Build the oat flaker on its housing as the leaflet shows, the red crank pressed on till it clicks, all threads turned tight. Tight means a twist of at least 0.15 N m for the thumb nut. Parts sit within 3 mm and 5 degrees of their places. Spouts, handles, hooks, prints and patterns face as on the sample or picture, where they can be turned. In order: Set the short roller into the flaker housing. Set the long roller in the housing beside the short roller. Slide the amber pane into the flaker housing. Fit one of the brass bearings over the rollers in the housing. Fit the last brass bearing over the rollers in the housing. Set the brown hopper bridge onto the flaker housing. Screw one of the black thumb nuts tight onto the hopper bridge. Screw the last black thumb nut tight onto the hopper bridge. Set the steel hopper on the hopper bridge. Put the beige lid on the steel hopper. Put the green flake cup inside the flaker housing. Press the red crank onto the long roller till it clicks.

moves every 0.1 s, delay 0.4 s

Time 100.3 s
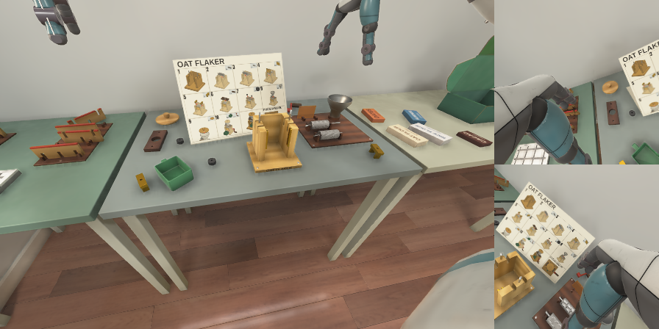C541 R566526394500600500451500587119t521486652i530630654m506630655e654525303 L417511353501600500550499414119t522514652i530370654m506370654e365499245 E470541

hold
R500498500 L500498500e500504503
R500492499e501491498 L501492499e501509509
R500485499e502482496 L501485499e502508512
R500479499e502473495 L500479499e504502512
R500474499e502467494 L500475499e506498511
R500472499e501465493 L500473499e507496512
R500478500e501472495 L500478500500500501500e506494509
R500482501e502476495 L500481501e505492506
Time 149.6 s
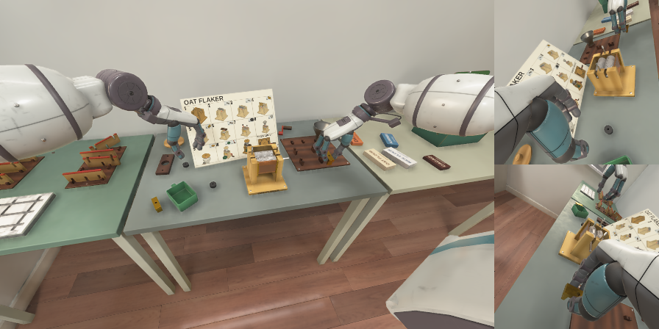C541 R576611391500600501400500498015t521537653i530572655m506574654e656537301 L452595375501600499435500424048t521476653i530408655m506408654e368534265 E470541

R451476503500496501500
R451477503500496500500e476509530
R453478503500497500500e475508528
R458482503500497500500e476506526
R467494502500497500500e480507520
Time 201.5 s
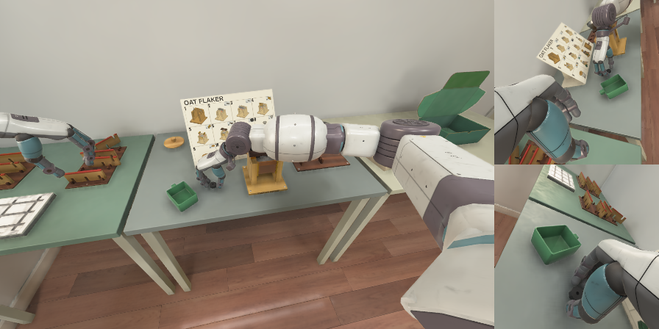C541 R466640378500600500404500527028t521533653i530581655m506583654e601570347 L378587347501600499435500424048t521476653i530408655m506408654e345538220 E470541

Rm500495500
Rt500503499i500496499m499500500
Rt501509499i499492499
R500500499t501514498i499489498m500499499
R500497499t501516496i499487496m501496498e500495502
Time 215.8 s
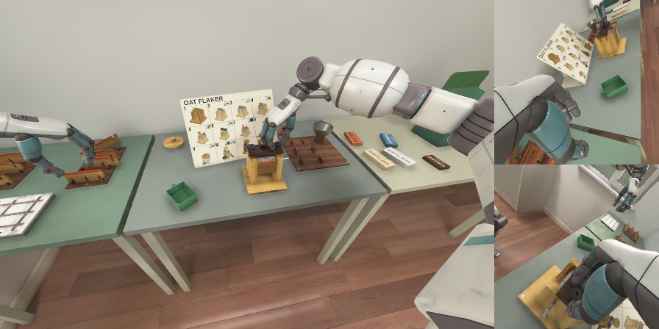C541 R530601394500600500408500460032t520531653i530583654m505583655e630551332 L378587348501600499435500424048t521476653i530408655m506408654e344538220 E470541

R501500499500498500500t500501500i500497500m500496500
R502501498500495500500i500496500m500494500
Ri500495500m500494500
R501501500500501500500i500495500m500494500
R500501500500504500500i500495500m500494500
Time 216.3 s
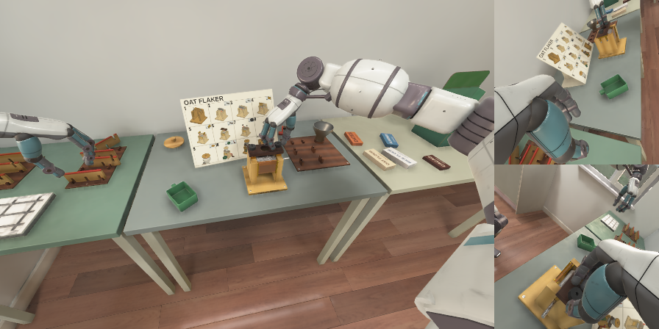C541 R530601394500600500409500459029t521533653i530582654m505582655e630551331 L378587347501600499435500424048t521476653i530408655m506408654e345538220 E470541

R500501500500504500500i500495500m500494500
R501501500500504500500i500495500m500500499
R501501501500505500500i500495500
R501501501500506500500t500503500i500499500m501498499
R501501501500508500500t501512498i500494498m501493499
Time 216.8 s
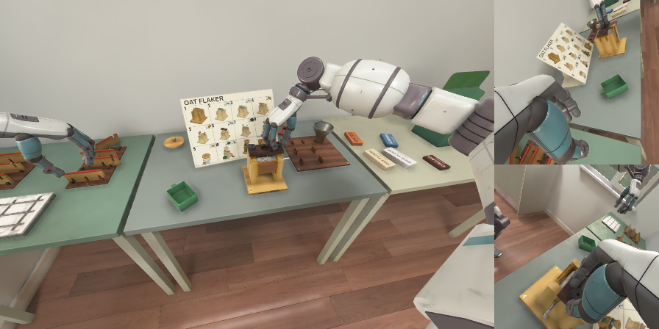C541 R530601394500600500408500460021t521532653i530574655m505573655e631551331 L378587347501600499435500424048t521476653i530408655m506408654e345538220 E470541

R501501501500513500500t502521494i500488495m501491497
R500501500500520500500t503527491i499483493m500489495
R500501500501526500500
R500501500501529500500t503526492i499484494m501489496
R501501501500530500500
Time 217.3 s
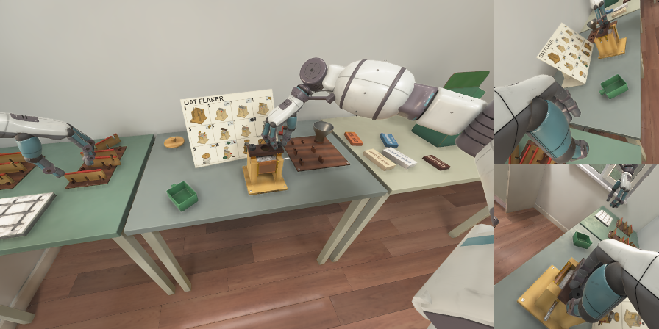C541 R530601394500600499404500473017t521535653i530572655m506573655e634550328 L378587347501600499435500424048t521476653i530408655m506408654e345538220 E470541

R500501501500531501500
R500501500501532501500
R501501500501531500500
R501501500500531500500
R501501501500532500500
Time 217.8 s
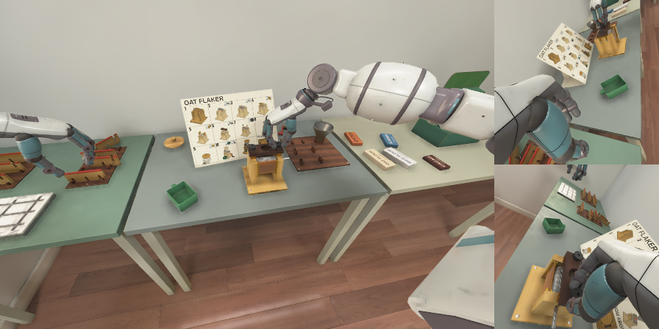C541 R530601394500600499403500524016t521535653i531571654m506572655e642547320 L378587347501600499435500424048t521476653i530408655m506408654e345538220 E470541

R501501501500525500500t506526492m500487495
R501501501500513500500
R502501501
Rt509527492m501486494
hold
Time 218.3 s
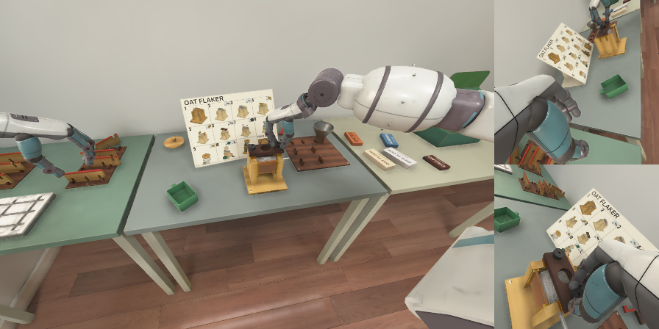C541 R530601394499600500428500570016t518535653i531570654m506574655e646545316 L378587347501600499435500424048t521476653i530408655m506408654e345538220 E470541

Rt505514497i499493497m501493497
Rt499500500i499500500m500499500
Rt500499500i500501500m500501500
hold
Rt501500500m500501500
Rt501499500i500501500m500501500
Rt501495500i500505500m500505500
Rt503492499i499514499m500511499
Rt503495500i499514499m500512499
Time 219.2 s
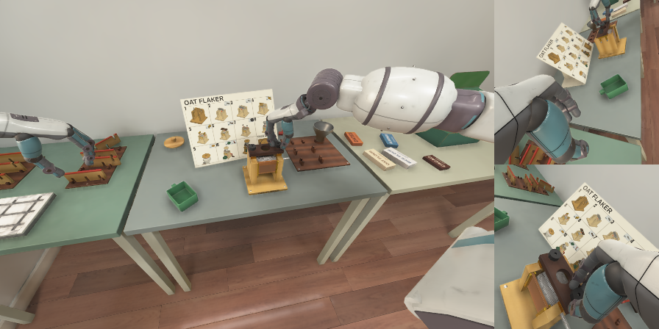C541 R530601394499600500430500572020t517533653i531572655m505576655e646545316 L378587347501600499435500424048t521476653i530408655m506408654e345538220 E470541

Rt503500500m500509499
Rt502503501i499502501
Rt501504500i500498501m501498500
Rm500496501
Rt500502500i500498500m500496501
hold
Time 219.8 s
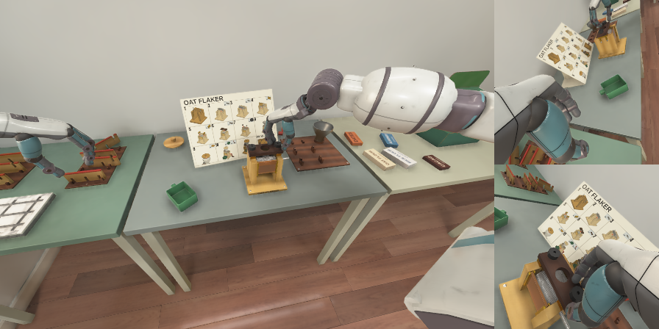C541 R530601395499600500431500572039t521528653i530587654m505589654e646545316 L378587347501600499435500424048t521476653i530408655m506408654e345538220 E470541

R500501499500492500500
R500501499500478500500i500498500e499498502
R501501500500468500500
R501501500500464500500
R501502500500463500500i500501500
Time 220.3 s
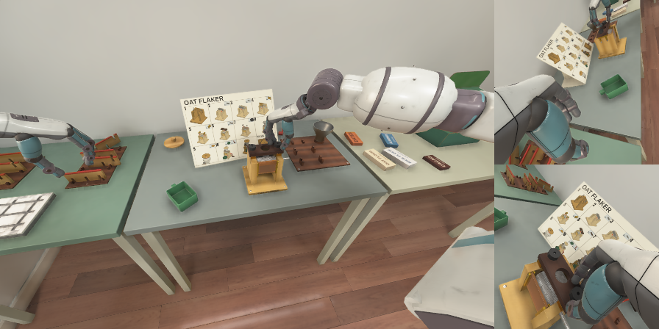C541 R530601394499600500428500569032t521532653i530584655m506585655e646545316 L378587347501600499435500424048t521476653i530408655m506408654e345538220 E470541

R501501500500462500500
R501501500499459499500e478507523
R501501500499457499500
R500501500499470500500
R499501500499487500500
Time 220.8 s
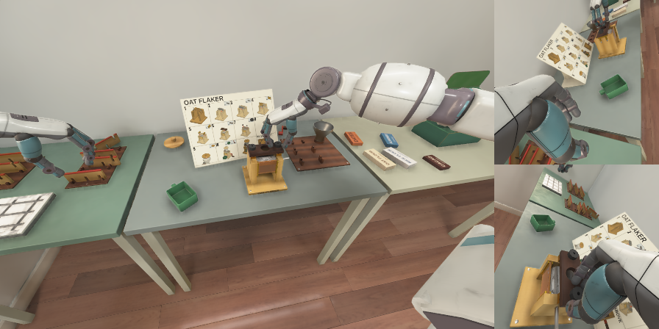C541 R530601394499600501401499513032t521532653i530584655m506585655e641547321 L378587347501600499435500424048t521476653i530408655m506408654e345538220 E470541

hold
R501501499500500499500
R501501500
R500501501500499499500t500502500i500499500m500498500
R500501501500491499500t500505500i500495500m500494500
